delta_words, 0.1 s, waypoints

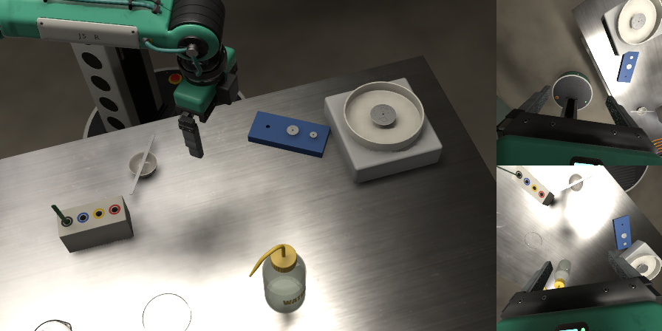R -106 803 620, 0 100 0, 42 0 91, 110. L 82 780 1042, 0 100 0, -42 0 -91, 110. Camera 1097, -5 83 55, 100 6 0

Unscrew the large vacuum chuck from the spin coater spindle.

R left 8 near 6 cw 3 tipright 1 L right 0 tipaway 0
